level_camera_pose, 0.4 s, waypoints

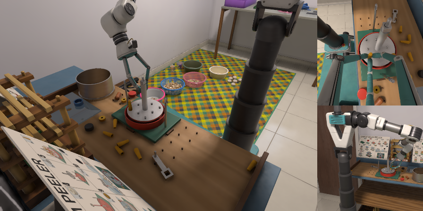R -75 444 699, 37 83 -42, -92 27 -28, 8, tips 0 -12 199, 11 6 199, -6 3 197. Base. Camera 567, -1 60 80, 100 2 0
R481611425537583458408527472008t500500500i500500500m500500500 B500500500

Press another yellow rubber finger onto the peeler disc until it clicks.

R482614426541578453409531472000t500507498i494492497m497501502
